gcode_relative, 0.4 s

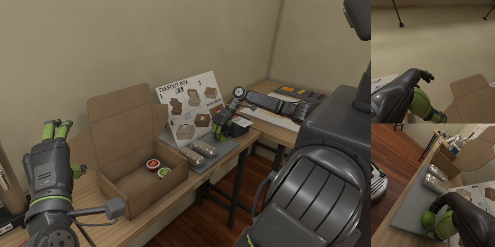R 512 -293 833, 3 3 -100, 17 99 3, 37, tips 15 18 125, 24 69 126, 6 70 126, -10 40 66, -22 39 60. L 465 377 1128, 75 -56 -34, -41 1 -91, 89, tips 15 5 124, 24 -99 125, 6 -99 125, -10 -40 66, -21 -39 60. Base. Camera 23 506 1412, 59 -65 -49, -73 -68 2

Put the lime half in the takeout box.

T1 G91 G1 X-0.2 Y3.6 Z17.5 A0.0 B0.0 C0.0 S19.3
T1 M100 (thumb) 0.8 13.7 -1.8
T1 M100 (index) -0.8 -0.8 -0.7
T1 M100 (middle) 0.1 -1.7 -1.6
T1 M100 (ring) 0.0 -0.1 -2.3
T1 M100 (little) 0.8 0.1 -2.8
T2 G91 G1 X0.0 Y0.0 Z0.0 A0.0 B0.0 C0.0 S88.1
